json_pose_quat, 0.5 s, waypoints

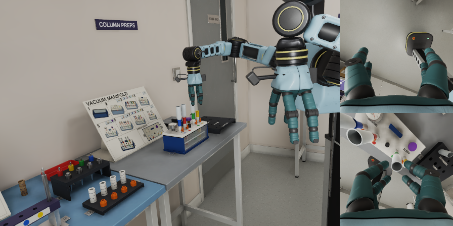R 466 -248 204, -1 -1 -100, 10 -100 1, 29, tips 19 -22 131, 19 23 131, -19 21 131, -19 -21 131. L 291 418 265, 0 0 -100, 0 -100 0, 112, tips 19 66 131, 19 -66 131, -19 -66 131, -19 66 131. Base. Camera 510 972 451, 7 -97 -23, -99 -5 -9
{"right": {"position": [0.466, -0.248, 0.204], "rotation": [0.003, 0.999, 0.049, -0.004], "gripper": 0.029, "thumb": [0.019, -0.022, 0.131], "index": [0.019, 0.023, 0.131], "middle": [-0.019, 0.021, 0.131], "ring": [-0.019, -0.021, 0.131]}, "left": {"position": [0.291, 0.418, 0.265], "rotation": [0.001, 1.000, 0.000, -0.001], "gripper": 0.112, "thumb": [0.019, 0.066, 0.131], "index": [0.019, -0.066, 0.131], "middle": [-0.019, -0.066, 0.131], "ring": [-0.019, 0.066, 0.131]}, "base": [0.000, 0.000, 0.000]}

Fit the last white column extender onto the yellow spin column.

{"right": {"position": [0.436, -0.306, 0.226], "rotation": [0.001, 0.999, 0.053, -0.002], "gripper": 0.028, "thumb": [0.019, -0.022, 0.132], "middle": [-0.019, 0.022, 0.131], "ring": [-0.019, -0.022, 0.131]}, "left": {"position": [0.291, 0.417, 0.265]}}
